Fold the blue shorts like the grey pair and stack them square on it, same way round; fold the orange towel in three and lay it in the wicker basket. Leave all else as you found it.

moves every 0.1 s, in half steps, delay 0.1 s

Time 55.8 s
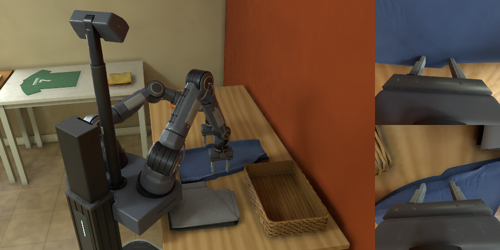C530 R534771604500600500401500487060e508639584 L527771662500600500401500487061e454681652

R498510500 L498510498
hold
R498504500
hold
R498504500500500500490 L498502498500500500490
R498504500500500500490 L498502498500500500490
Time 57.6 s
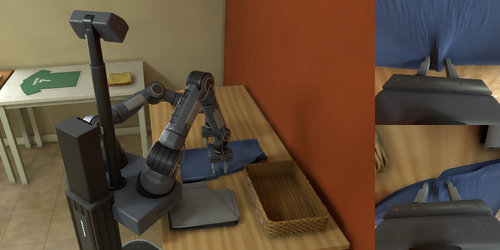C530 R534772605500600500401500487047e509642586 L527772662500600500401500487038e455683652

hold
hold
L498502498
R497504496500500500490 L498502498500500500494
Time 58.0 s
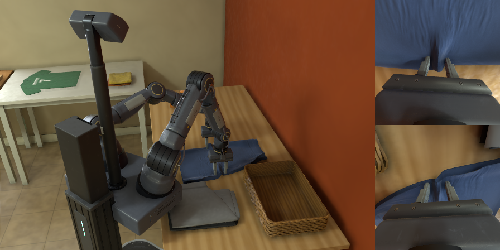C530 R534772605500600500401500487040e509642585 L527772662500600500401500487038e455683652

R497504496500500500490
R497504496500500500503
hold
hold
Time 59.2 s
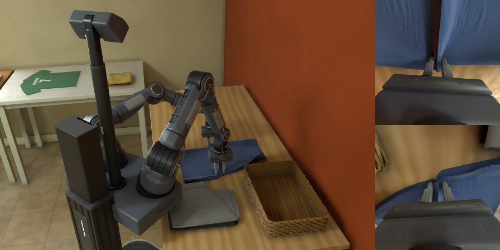C530 R534772605500600501401500487024e509642585 L527772662500600500401500487018e455683652

hold
hold
hold
R500504498500500500490 L496502499500500500492
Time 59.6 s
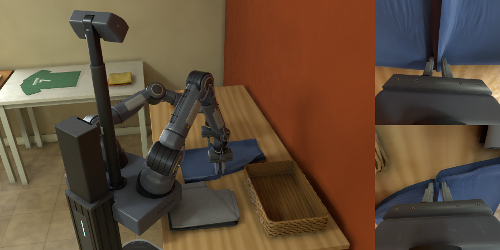C530 R534772605500600500401500487020e509642585 L527772662500600500401500487018e455683652

R500504498500500500490
hold
L498502498500500500493
L498502498500500500493
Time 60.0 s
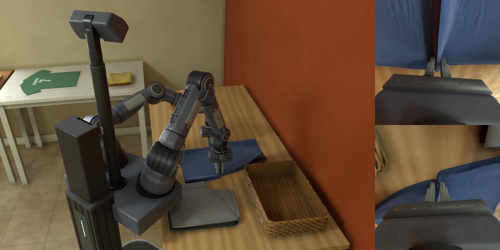C530 R534772605500600501401500487012e509642585 L527772662501600500401501487011e455683652

hold
R500498498 L500498498
hold
R498502498500500500503 L498500498
R498502498
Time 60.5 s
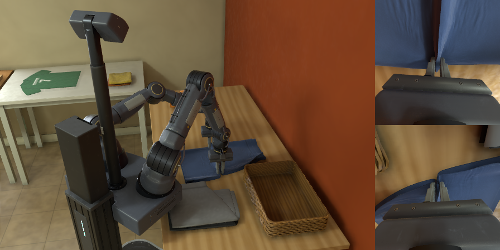C530 R534772605500600501401500487011e509641585 L527772662501600500401501487011e455683652

hold
hold
R498500498500500500497
hold
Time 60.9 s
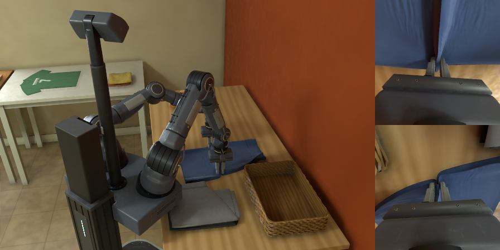C530 R534772605500600501401500487014e509641585 L527772662501600500401501487011e455683653

R498500498500500500493
R498500498500500500493
R498500498500500500494
hold
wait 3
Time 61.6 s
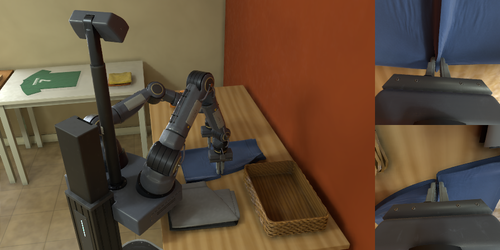C530 R534772605500600501401500487008e509641585 L527772662501600500401501487011e455683653

hold
R500492498 L498492498
R500482498 L498482498
R498470498 L498470498
R498460498 L498460498
R500452498 L498450500
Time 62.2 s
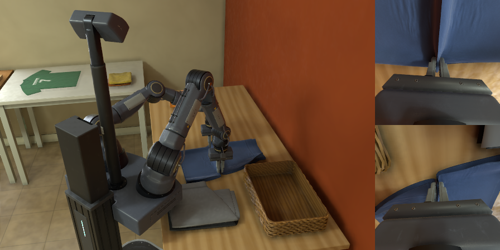C530 R534769605500600501401500487008e508639584 L527769661500600500401500487008e454681653

R498448498 L498448500
R497446496 L498446500
R498446498 L496446499
R500448498 L498446498
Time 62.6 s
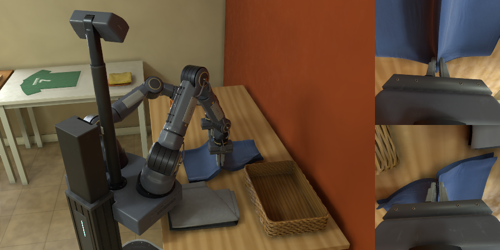C530 R534759605500600501401500487008e503632579 L527759662500600500401500487008e453675652

R500448498 L498448500
R500454498 L498454500
R500460498 L496460501
R498470498498500498500 L496470501
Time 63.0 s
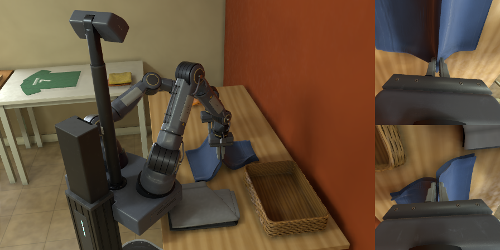C530 R534748604500600501401500487008e498627573 L527748662501600500401501487008e451669651

R498478498 L498478500
R498486498 L498486500
hold
hold
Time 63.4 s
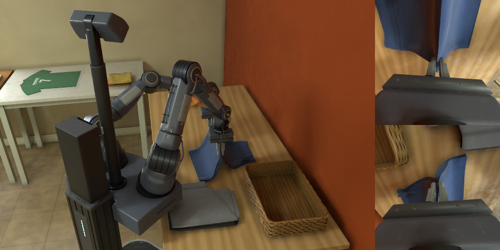C530 R534744604500600500401500487008e496625571 L527744662500600500401500487008e450667651

hold
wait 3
R500500498
hold
hold
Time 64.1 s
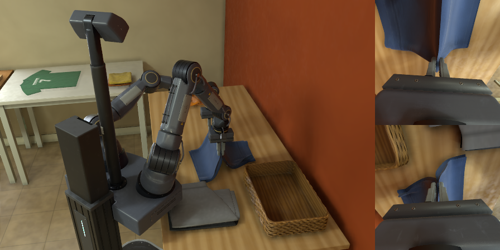C530 R534744604500600500401500487008e496625571 L527744662500600500401500487008e450667651

hold
R497480496 L498480498
R497460496 L496460501
R497436496 L494436499
R496424499500498500500 L492424499500498502500
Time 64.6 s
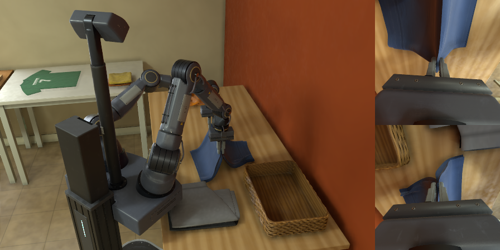C530 R534740604500600500401500487008e495623568 L527740662500600500401500487008e450665651

R496416499500496500500 L488414500500496502500
R496414501500494500500 L486414498500494500500
R496422501498494500500 L482422499502494500500e483470497
R498430500498492500500 L480430499500492500500
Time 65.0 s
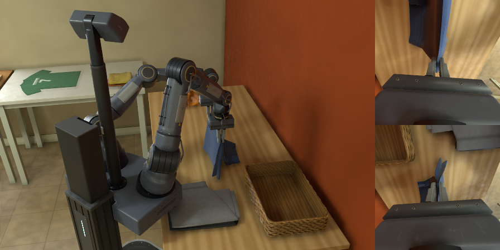C530 R534723604500600501401500484008e490618558 L525723662500600500401500484008e447658648

R498440502500488500500 L474440500500488500500
R499450504500484500500 L467450498500484500500
R501456508500478498500 L457456497502478500500
R504458513499472496500 L447458497502470498500
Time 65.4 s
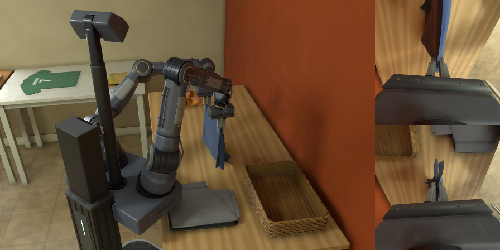C530 R534711605500600500403500476008e489615551 L520711662500600500403500477008e442651648

R503462518501466496500 L440462494502466498500
R504468522502464498500 L438470492502464498500
R504478524502464498500 L437478490502462498500
R500486526502464498500 L437486490501464496500
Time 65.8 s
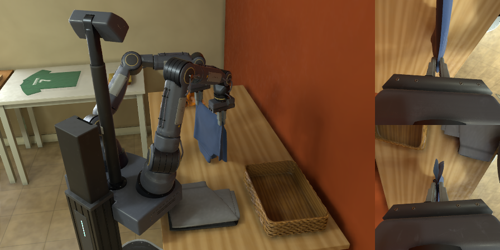C530 R535703609502600501411503455008e490615549 L509703661502600502411502455008e430641649

R497492529501466496500 L439492490502466498500
R495496531501466496500 L441494490502466498500
R492498534502468498500 L444496491502468498500
R488498539504466497500 L442496492502468498500
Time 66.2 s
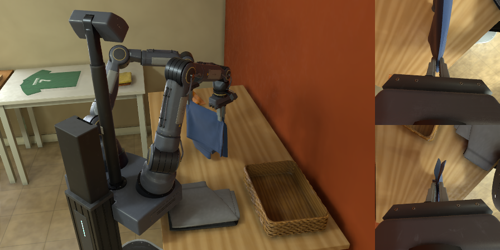C530 R535702615504600503425505434008e491616552 L496702659504600504425505434008e417633647

R485496543504466497500 L439496490502466498500
R485496543504466497500 L441496490504466497500
R481498546504466497500 L441498490504466499500
R478498548506466497500 L443498489504466499500
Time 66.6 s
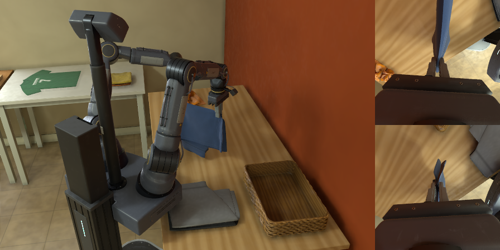C530 R532701624504600506443507418008e491617557 L484701657505600506443508418007e406627642

R476498549504466497500 L445498489504466499500
R474496551504466497500 L447496489504468497500
R472498551504466499500 L449496488504468499500
R472498551506468499500 L451498488504466499500
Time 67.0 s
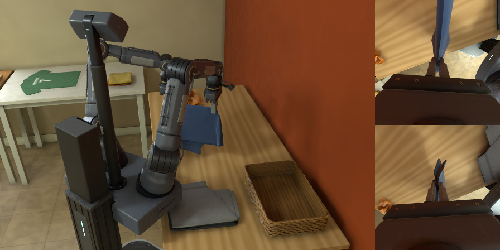C530 R528701635504599509466510407007e491619562 L473701655504599510465511407007e396622636

R470498552506468499500 L455498485504466499500
R466496552506466499500 L455498485504466499500
R464498551504466499500 L457498485504468499500
R464498551504468499500 L461498486504468501500
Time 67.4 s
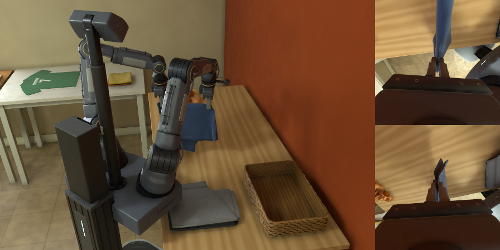C530 R521701646502599513489513402007e492622568 L463701653502599514489514402007e389619630

R462498553506468499500 L463498486504466501500
R460498551506466501500 L465498486504466501500
R456498552504466501500 L467498483504468501500
R456498552504466501500 L469498485504468501500
